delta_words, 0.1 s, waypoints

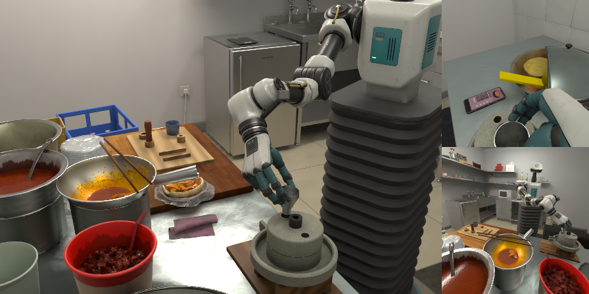R 136 489 842, 58 78 -26, -41 0 -91, 44, tips 14 16 124, 24 75 125, 6 76 125, -10 42 58, -22 42 52. Base. Camera 719, -1 41 91, 100 1 0

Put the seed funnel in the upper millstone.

R down 12 near 1 tipaway 1 tipleft 1 close 15t500507499i499496500m500497499r500500500l501499501 B500500500
